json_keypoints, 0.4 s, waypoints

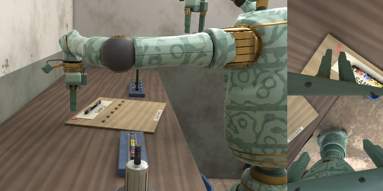R 394 -118 1172, 0 0 -100, 0 -100 0, 110. L 561 390 909, 0 0 -100, 76 -65 0, 15. Camera -229 1091 1205, 57 -79 -23, -81 -59 5
{"right": {"points": [394.5, -118.2, 1291.5, 394.4, -53.3, 1171.5, 394.4, -183.3, 1171.6]}, "left": {"points": [561.5, 390.2, 1028.6, 574.3, 378.8, 908.5, 547.9, 401.7, 908.6]}}

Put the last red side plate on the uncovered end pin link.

{"right": {"points": [394.5, -118.0, 1291.5, 394.4, -52.9, 1171.5, 394.3, -182.9, 1171.5]}, "left": {"points": [572.8, 388.4, 1012.5, 587.3, 378.9, 892.5, 558.5, 398.6, 892.5]}}
